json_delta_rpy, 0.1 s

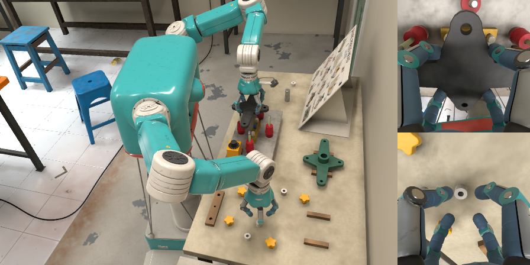R 360 -393 56, 0 -1 -100, 100 7 -1, 39, tips 0 -26 123, 27 0 123, 0 26 123, -26 0 122. L 334 5 171, 0 0 -100, 57 -82 1, 72, tips 0 44 123, 40 0 123, 0 -42 123, -45 0 123. Base. Camera 361 -1049 983, -17 74 -66, 99 11 -13

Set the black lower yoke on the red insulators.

{"left": {"position": {"x": 2.7, "y": -1.6, "z": -0.3}, "rotation": {"roll": 0.0, "pitch": -0.3, "yaw": 0.2}, "grip": 0.45}}
